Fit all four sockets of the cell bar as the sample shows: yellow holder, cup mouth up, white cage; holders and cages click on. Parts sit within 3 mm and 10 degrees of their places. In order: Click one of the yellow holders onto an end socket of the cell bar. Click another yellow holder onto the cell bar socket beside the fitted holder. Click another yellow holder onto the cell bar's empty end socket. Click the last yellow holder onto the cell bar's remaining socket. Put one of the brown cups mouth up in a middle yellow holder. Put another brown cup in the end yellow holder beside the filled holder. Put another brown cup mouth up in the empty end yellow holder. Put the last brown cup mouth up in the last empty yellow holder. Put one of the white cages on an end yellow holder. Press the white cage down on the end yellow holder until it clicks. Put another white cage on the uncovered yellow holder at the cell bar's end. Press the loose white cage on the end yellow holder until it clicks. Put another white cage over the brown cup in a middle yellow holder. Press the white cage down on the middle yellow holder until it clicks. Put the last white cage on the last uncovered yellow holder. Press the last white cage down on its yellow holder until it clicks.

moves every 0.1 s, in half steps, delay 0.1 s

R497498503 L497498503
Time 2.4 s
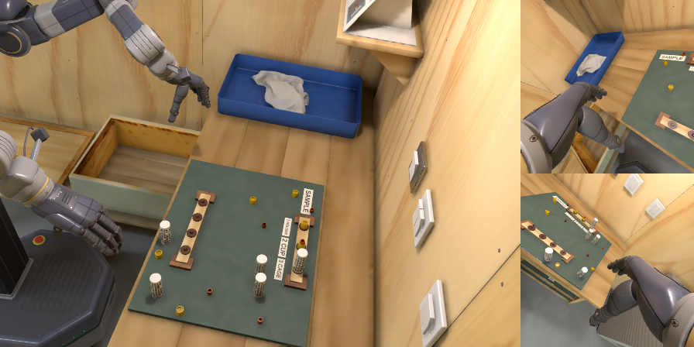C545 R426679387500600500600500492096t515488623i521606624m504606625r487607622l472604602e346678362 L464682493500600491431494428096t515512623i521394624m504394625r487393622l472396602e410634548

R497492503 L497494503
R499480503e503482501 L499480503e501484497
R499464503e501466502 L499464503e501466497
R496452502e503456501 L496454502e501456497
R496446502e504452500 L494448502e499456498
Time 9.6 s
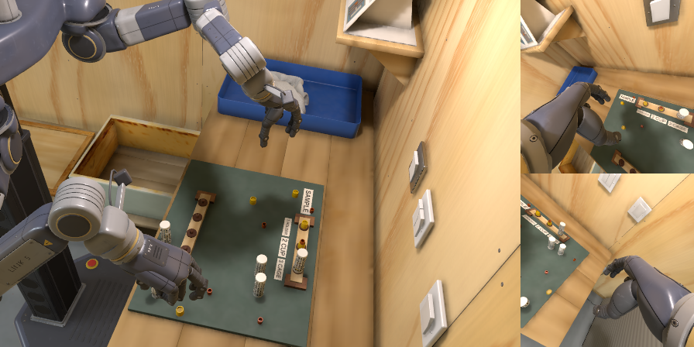C545 R470674358500600500600500495063t515507624i524583625m506587625r490540566l479539560e386668336 L519663451499600491424494435063t515493624i524417625m506413625r490460567l478461560e473619511

R495580555499470498500t500511500i500488500m501488500e485558526 Lt500489500i500512500m500512500
R497580554499468498500t500510500i500495500m500488500e485558531 Lt500490500i500505500m500512500
R497580554500468500500t500508500i500495500m500495500e488554532 Lt500492500i500505500m500505500
R496580552500468500500t500502500m500495500e486550533 Lt500498500m500505500
R497584545500468500500t500503500e484546534 Lt500497500
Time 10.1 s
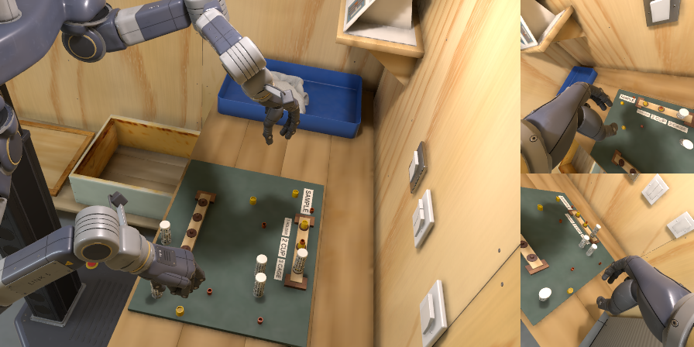C545 R469697372500600500597500525033t515523624i524570625m506572625r490540566l479539560e382684343 L519663451499600491424494435033t515477624i524430625m506428625r490460567l478461560e473619511

R497586540500470500500t500503499i500497499m500496499l500500499e482542535 Lt500497499i500503499m500503499r500500499
R497590533500472500500t499500500i500499500m500499500e482540535 Lt499500500i500501500m501501500
R497588524500476500500t500503500i500498500m500498500e483534532 Lt500497500i500502500m500502500
R497580515499480498500t500499500i500501500m500501500e484528529 Lt501490498i499504499m500505499r500500498l500500498
R497566506499486498500t500501500i500501500e487522523 Lt500499500i500499500m500499500r500500501l501500500
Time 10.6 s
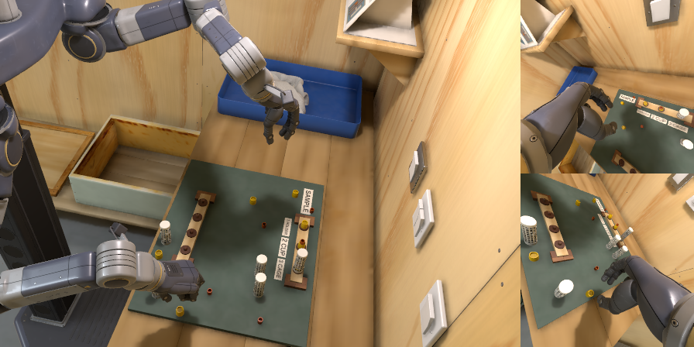C545 R469722381500600500587500550028t515525624i524567625m507568625r490540566l479539559e376696353 L519663451499600491424494435027t515475624i524433625m506432625r490460566l478461560e473619511

R498546501m500501500e492514515 Lm500498500r500500501
R498528501 Lr500500501l500500501
R498512501500500500500
hold
hold
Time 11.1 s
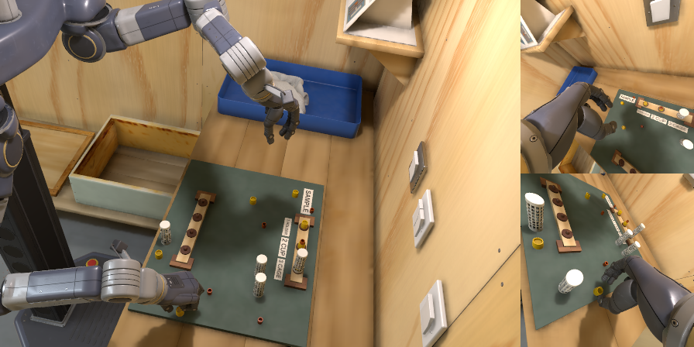C545 R469732381500600500585500553029t515525624i524568625m507569625r490540566l479539559e374700357 L519663451499600491424494435028t515475624i524432625m506431625r490460566l478461560e473619511

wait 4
R497498504 L496498505
R496498505
hold
hold
R500514500
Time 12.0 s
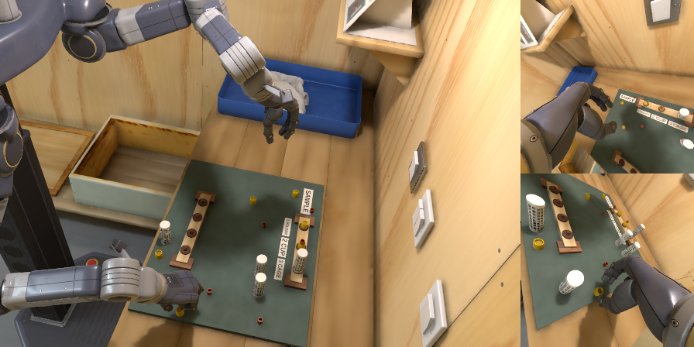C545 R468731382500600500585500553029t515525624i524568625m507569625r490540566l479539559e374700358 L519663451499600491424494435028t515475624i524432625m506431625r490460566l478461560e473619512

R502530499
R500530500
R499522503
R497510504
R496502502
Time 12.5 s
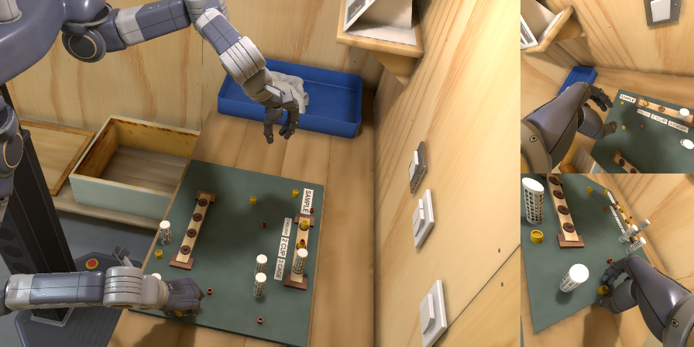C545 R469738382500600500585500553029t515525624i524568625m507569625r490540566l479539559e373701360 L519663451499600491424494435028t515475624i524432625m506431625r490460566l478461560e473619512

hold
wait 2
R500498500
R499500498
hold
R498498501
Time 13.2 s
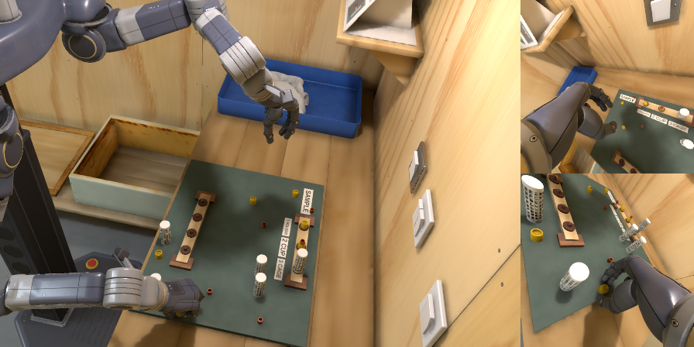C545 R469738381500600500585500553029t515525624i524568625m507569625r490540566l479539559e373702360 L519663451499600491424494435028t515475624i524432625m506431625r490460566l478461560e473619512

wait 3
Rt500504500i500495500m500495500
hold
Rt500504500i500495500m500495500
Rt500504500i500495500m500495500
Ri500495500m500495500
Rt500503500i500495500m500495500
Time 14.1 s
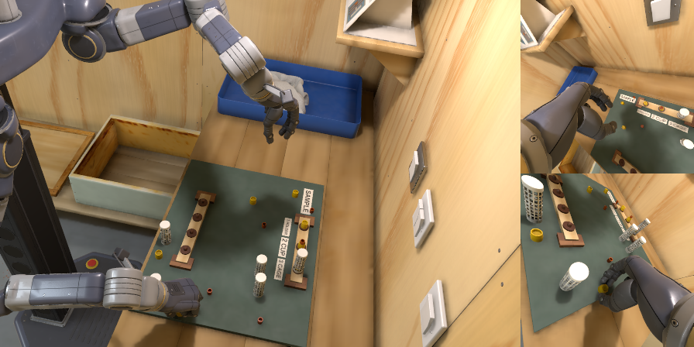C545 R469738381500600500585500553018t515530624i524563625m507563625r490540566l479539559e373702360 L519663451499600491424494435028t515475624i524432625m506431625r490460566l478461560e473619512

Rt500503500i500495500m500495500
Rt500499500i500495500m500495500
Rt500503499i499498499m500498499
Rt501511497i499496498m499496498r500500498l500501499
Rt502519494i498495497m499495496r500500497l501500497
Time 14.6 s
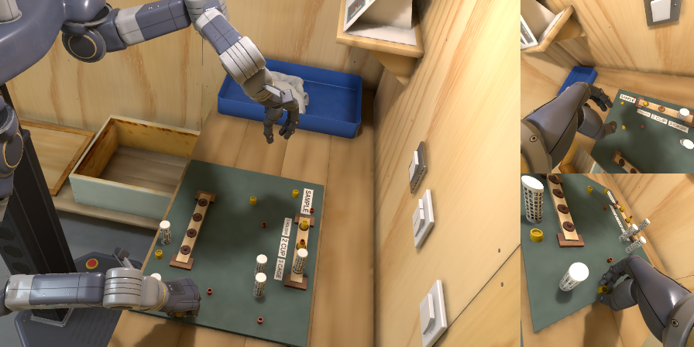C545 R469738381500600500585500553012t515530624i524557626m507557626r490540566l479539559e373702360 L519663451499600491424494435028t515475624i524432625m506431625r490460566l478461560e473619512

Rt502519494i498493497m499493496l501500497
R499490503i498491497m500492496r500500497l501500497
R499472503r500500497
R498452508500498500500l500500498
R498436517500494500500r500500497l500500498
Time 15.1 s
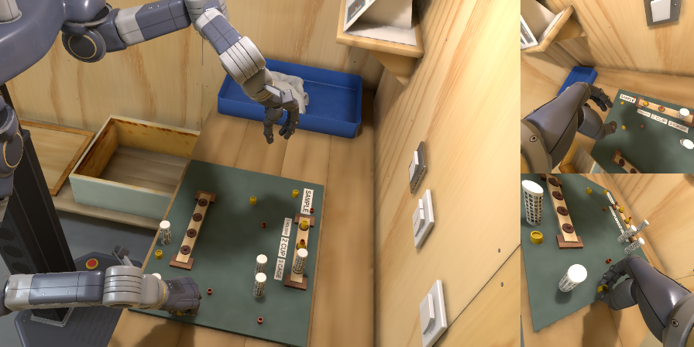C545 R469735381500600500585500553009t515534624i524558625m506558625r490540562l479539555e373701359 L519663451499600491424494435028t515475624i524432625m506431625r490460566l478461560e473619512

R498438538500488500500e529476469
R497452565500482500500r500501497l500501498
R496472584500478500500
R494490594500476500500
R494504599500474500500t501517495r499501498l500501499
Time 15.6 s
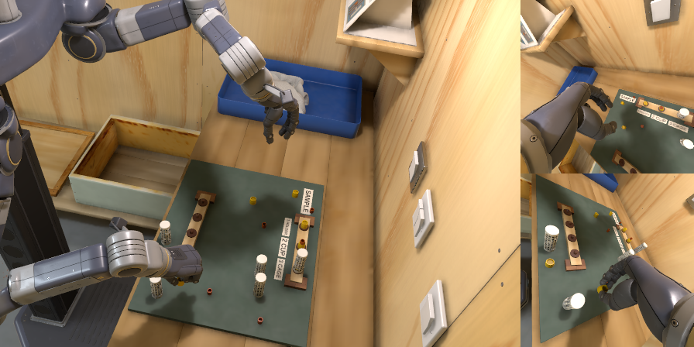C545 R469722394500600500577500564009t515534624i524557625m506557625r490541558l479540553e381697354 L519663451499600491424494435028t515475624i524432625m506431625r490460566l478461560e473619512

R496514598500474500500
R495518587502480499500e541504512
R494522574502486499500t501517494r500502499l500501499
R496526552500490500500
R498526526
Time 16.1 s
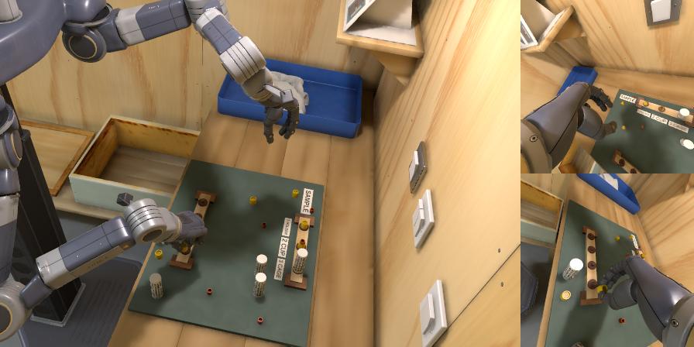C545 R468726419500600500562500579009t515534624i524557625m506558625r490542556l478541551e392698357 L519663451499600491424494435028t515475624i524432625m506431625r490460566l478461560e473619512

R498518508
R496508502
hold
hold
hold
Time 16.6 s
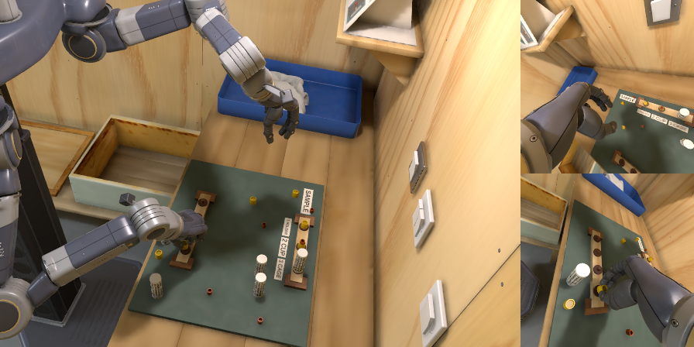C545 R468730422500600500560500580009t515534624i524558625m506558625r490543556l478542551e392700359 L519663451499600491424494435028t515475624i524432625m506431625r490460566l478461560e473619512

hold
R500502500
R502504499
R502506499
R501506502
hold
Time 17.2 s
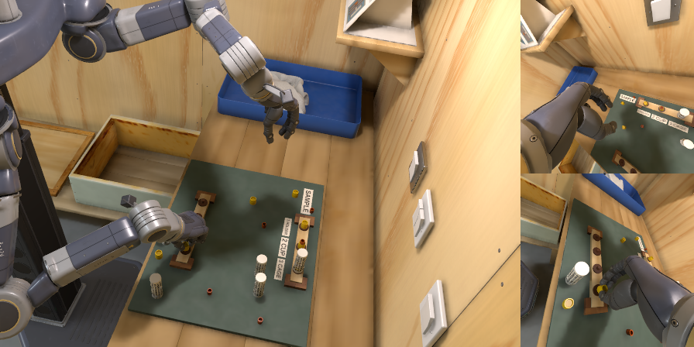C545 R468731422500600500560500580009t515534624i524558625m506558625r490543556l478542551e392700359 L519663451499600491424494435028t515475624i524432625m506431625r490460566l478461560e473619512

R498500501
hold
hold
hold
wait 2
R498502501
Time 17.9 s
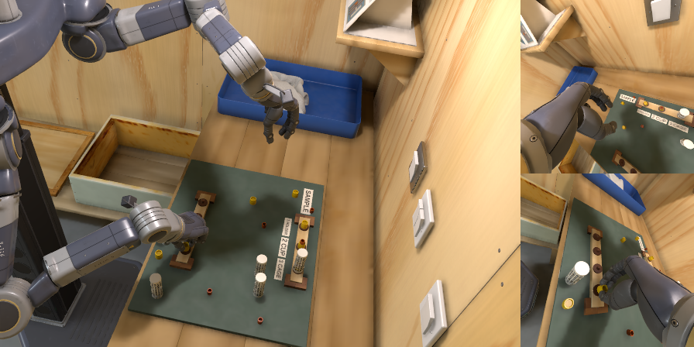C545 R468732422500600500560500580009t515534624i524558625m506558625r490543556l478542551e392700359 L519663451499600491424494435028t515475624i524432625m506431625r490460566l478461560e473619512

hold
Rt500517494m499493498
hold
hold
R497504499t502523490i498487495m500488494
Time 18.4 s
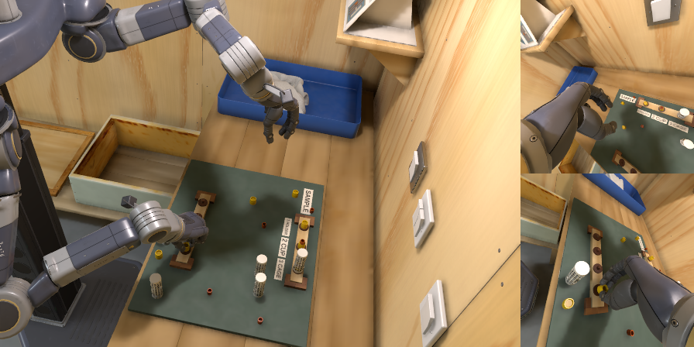C545 R468732422500600500560500580008t514534624i524558625m506558626r490543556l478542551e392700359 L519663451499600491424494435028t515475624i524432625m506431625r490460566l478461560e473619512

R497508499t503525489i497486494m500487493
R497514499
R496522500t505524490
R495528498
R495532496
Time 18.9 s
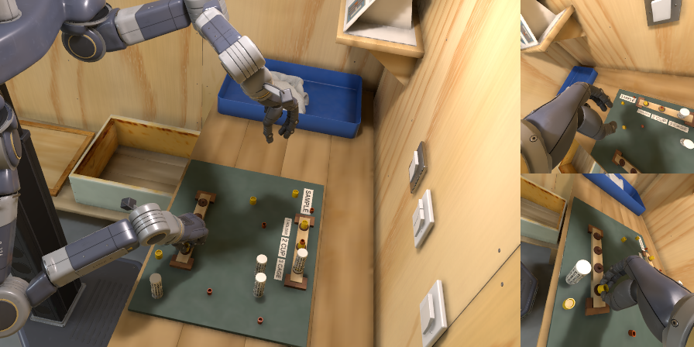C545 R468733422501600501560499580007t511535623i524557625m506558625r490543556l478542551e391701360 L519663451499600491424494435028t515475624i524432625m506431625r490460566l478461560e473619512

R495532496
R497532495
hold
R497528495
R498522496
R499516498
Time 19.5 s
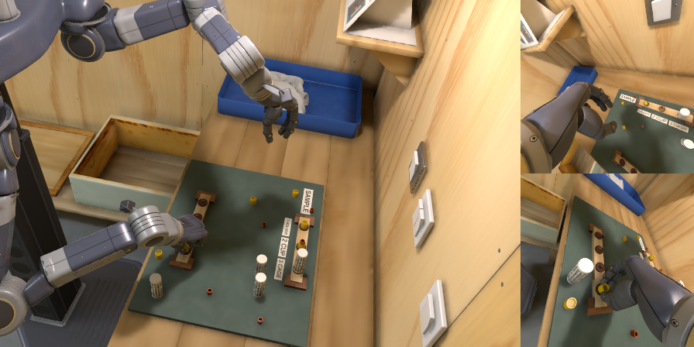C545 R468734422502600501560498580008t512535623i524558625m506557624r490543556l478542551e390702360 L518663451499600491424494435028t515475624i524432625m506431625r490460566l478461560e473619511

R499510498
R500506500
hold
hold
hold
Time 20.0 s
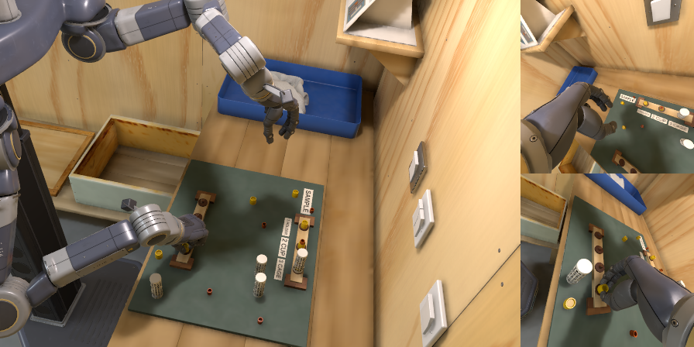C545 R468734422500600500560500580008t513535623i524558625m506557625r490543556l478542551e391701360 L519663451499600491424494435028t515475624i524432625m506431625r490460566l478461560e473619511

hold
R498500501500500500500
hold
hold
R498502501
R498498501
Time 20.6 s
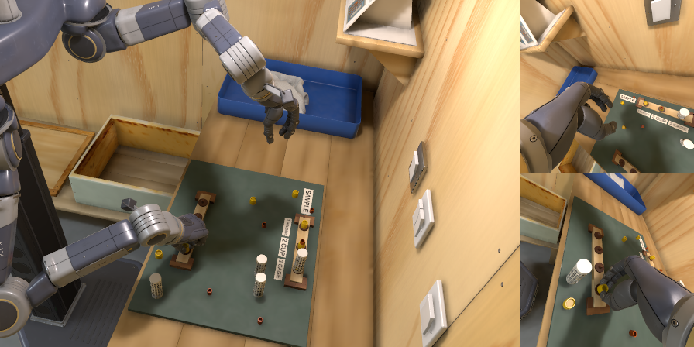C545 R468734422500600500560500580008t513535623i524558625m506557625r490543556l478542551e391701360 L519663451499600491424494435028t515475624i524432625m506431625r490460566l478461560e473619511

hold
hold
hold
Rt504524490i498486495
R498504501t502512496i499493498m500494497
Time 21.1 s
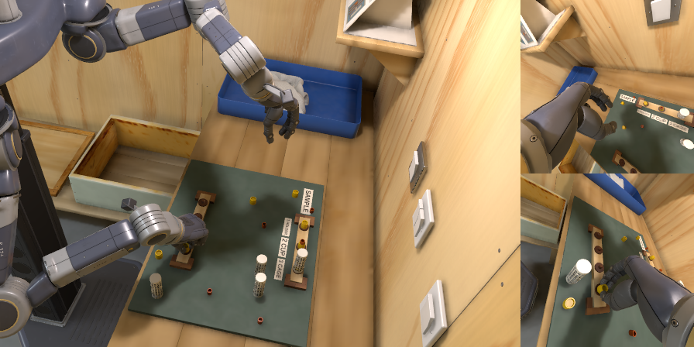C545 R468733422500600500560500580008t513535623i524558625m506557625r490543556l478542551e391701360 L519663451499600491424494435028t515475624i524432625m506431625r490460566l478461560e473619512

R498510501t500499500i499500500m500501500
R498510501t500498500i499502500m500502500
Rt500498500i499503500m500503501
Rt500497500i500504500m500504500
Rt501492500i500509500m500510500r500498502l500499502
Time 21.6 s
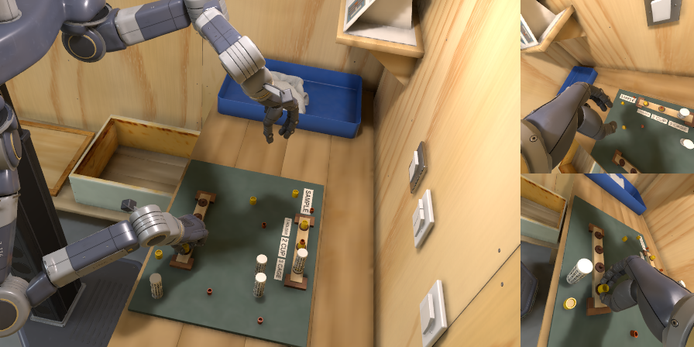C545 R468735422500600500560499580014t512531624i524561625m506559625r490543556l478542551e391702360 L519663451499600491424494435028t515475624i524432625m506431625r490460566l478461560e473619512

Rt502491501i500509500m500510500r500499504l500499503
Rt502495501i500506500m500507501r500497505l501498506
Ri500501500m500502500r500499506l500499504
Rt501501500r500500504l500500503
Rr500500504l500500502
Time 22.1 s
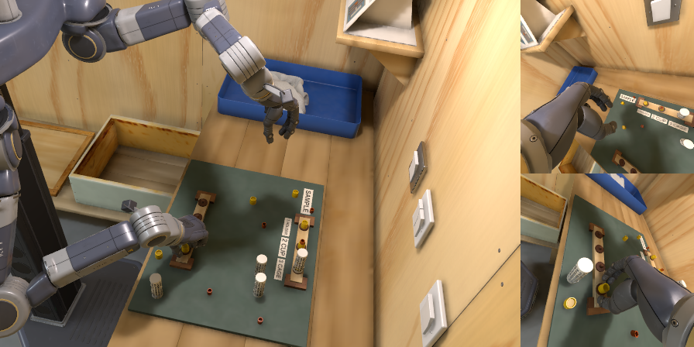C545 R468735422500600500560500580030t514524625i524569625m506569625r490540562l478540556e390702360 L519663451499600491424494435028t515475624i524432625m506431625r490460566l478461560e473619512

Rr500500502
R496488500r500500502
R490470499l501500501
R480466497500508500500r500500501
R471474497500518500500
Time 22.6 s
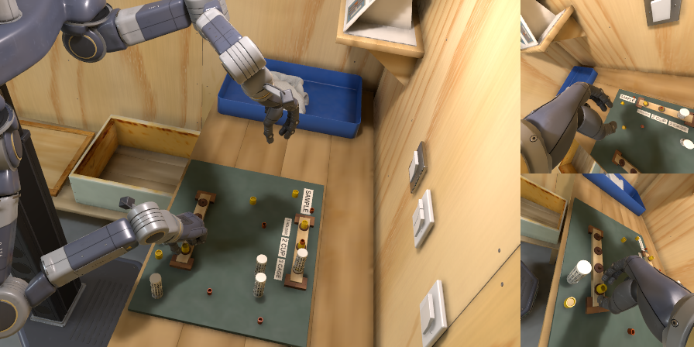C545 R467731421500600500561500579029t515524624i524569625m506569625r490541565l478540558e391701360 L519663451499600491424494435028t515475624i524432625m506431625r490460566l478461560e473619512

R470484498500526500500l500499501
R473490496500530500500
R480494497498526501500
R487496500498520501500
R489498501500514500500
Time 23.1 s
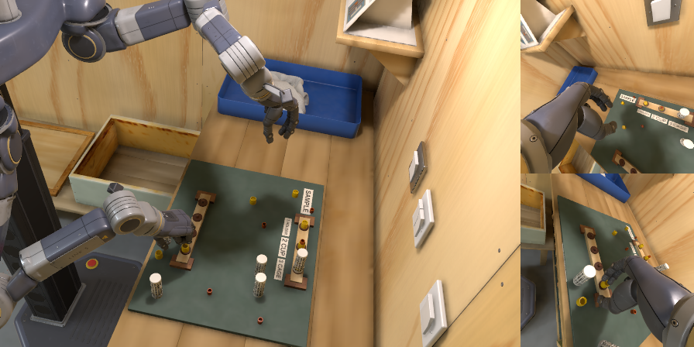C545 R461727420500600500578500562029t515524624i524569625m506569625r490540566l478539559e381705363 L519663451499600491424494435028t515475624i524432625m506431625r490460566l478461560e473619512

R490498499500512500500
R486498499500516500500
R481498499500524500500
R478500498500528500500
R476500497500530500500
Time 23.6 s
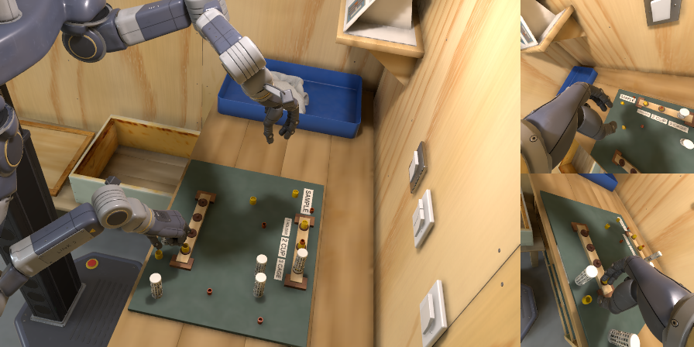C545 R457727420500600500588500547029t515524624i524569625m506569625r490540566l478539559e376707367 L519663451499600491424494435028t515475624i524432625m506431625r490460566l478461560e473619512

R476502497500528500500
R478506498500522500500e484492491
R483516498498514501500e494482472
R488524499e500474462
R494520501e502478470
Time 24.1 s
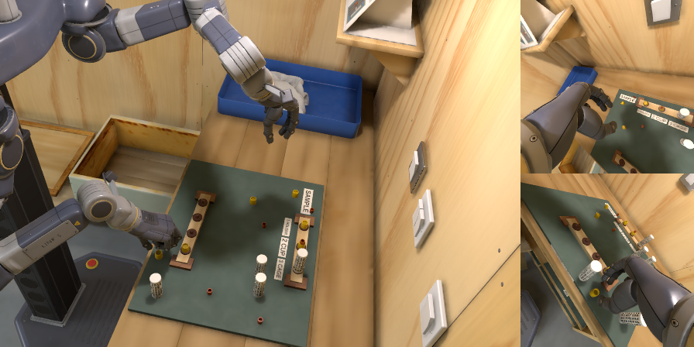C545 R452730419500600500596500528029t515524624i524569625m506569625r490540566l478539559e369705365 L519663451499600491424494435028t515475624i524432625m506431625r490460566l478461560e473619511

R496510500e501492488
Re501500497
hold
hold
R499500503
R499514503
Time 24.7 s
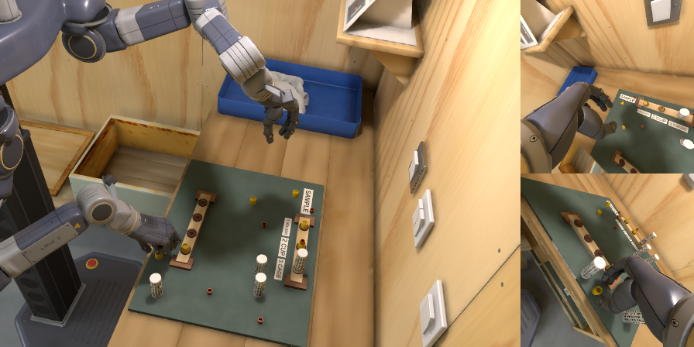C545 R451732419500600500596500528029t515524624i524569625m506569625r490540566l478539559e370702361 L519663451499600491424494435028t515475624i524432625m506431625r490460566l478461560e473619511

R498528505e501490486
R497530504e505484479
R498522501e507486483
R498510501e504494491
hold
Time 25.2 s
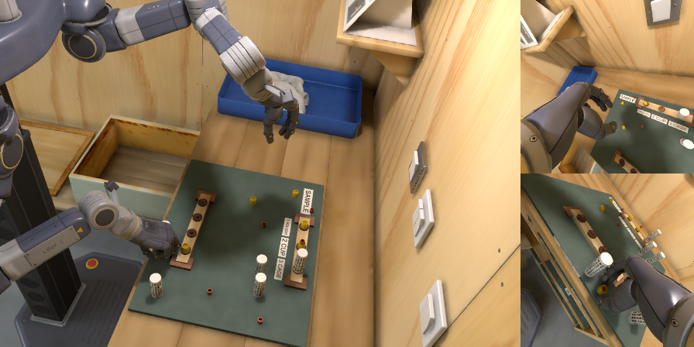C545 R452738419500600500596500528029t515525624i524569625m506569625r490540566l478539559e370699358 L519663451499600491424494435028t515475624i524432625m506431625r490460566l478461560e473619512

hold
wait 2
Rt500505500i500495500m500496500
hold
Ri500495500m500496500
Rt500504500i500495500m500496500
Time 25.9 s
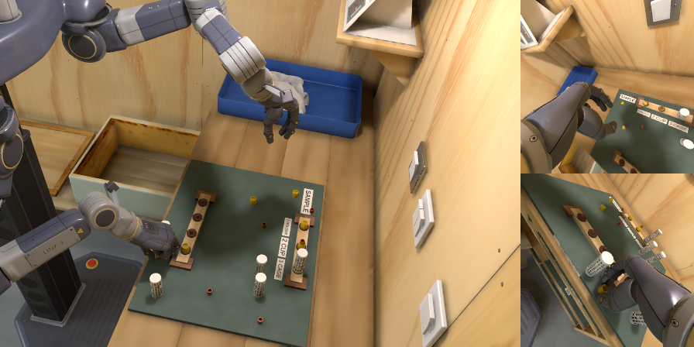C545 R452738419500600500596500528021t515529624i524564626m506565625r490540566l478539559e370699358 L519663451499600491424494435028t515475624i524432625m506431625r490460566l478461560e473619512

Rt500504500i500495500m500496500
Rt500504500i500494500m500496500
Rt500504500i500494500m500495500
Rt500499500i500499500
Rt500501500i500498499m501500500
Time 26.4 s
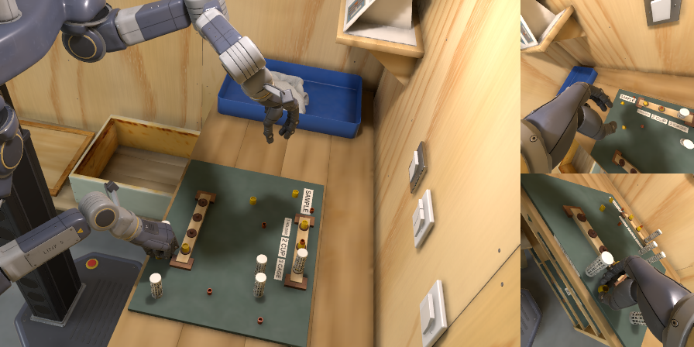C545 R452738419500600500596500528012t515532625i524558626m506560625r490540566l478539559e370699358 L519663451499600491424494435028t515475624i524432625m506431625r490460566l478461560e473619512

Rt501509498i499495498m500498499r500500499
Rt502516495i499492497m500496497r500500497l501500497
Rm499495498
R498490501m499494498r500500497
R498470501t501512496i498493498r500500497l501501497
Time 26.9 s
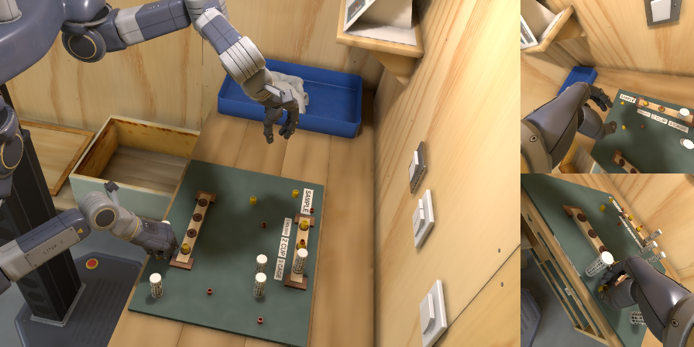C545 R451738419500600500596500528009t515535624i525557625m506560625r490540563l479539557e370699358 L519663451499600491424494435028t515475624i524432625m506431625r490460566l478461560e473619512

R499448503500494500500m500493497
R503430505500484500500i498492498m500493497r500500497
R507426508500476500500t501512496r500500497l500500498
R512434514500470500500
R519448519500468500500t501514496i498492497m500493497r500501497l500500498
